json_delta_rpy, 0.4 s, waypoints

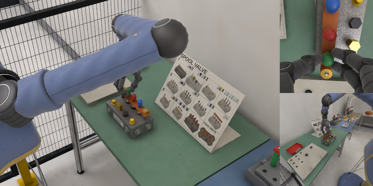R 636 -162 124, 0 0 -100, -99 12 0, 18, tips 0 -20 176, 15 20 178, -15 20 178. Base. Camera -191 -1191 1174, 51 59 -63, 75 -66 0

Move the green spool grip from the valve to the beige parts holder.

{"arm": {"position": {"x": -0.2, "y": 0.0, "z": 0.2}, "rotation": {"roll": 0.0, "pitch": 0.0, "yaw": -0.1}, "grip": 0.00, "thumb": {"thumb_x": 0.0, "thumb_y": 18.6, "thumb_z": -7.6}, "index": {"index_x": 0.0, "index_y": -14.5, "index_z": -4.6}, "middle": {"middle_x": 0.0, "middle_y": -13.8, "middle_z": -4.7}}, "base": {"forward": 0.1, "left": 0.0, "turn_left": 0.0}}
